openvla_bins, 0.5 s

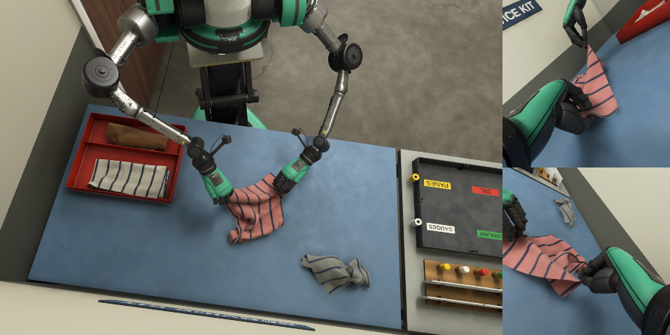R -87 98 1177, 4 49 87, 61 68 -42, 0, tips 13 47 123, 22 51 126, 4 50 125, -13 47 122, -27 49 109. L 107 62 1311, -38 61 70, 63 -38 68, 16, tips 15 -31 124, 21 -62 125, 4 -62 125, -12 -63 121, -28 -65 109. Base. Camera 2083, 7 -36 -93

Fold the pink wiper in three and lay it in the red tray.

128 128 128 128 128 128 0 128 128 128 128 128 128 128 128 128 128 128 128 128 128 128 127 127 128 129 128 126 43 128 128 128 128 128 128 128 128 128 128 128 128 128 128 128 128 128 128
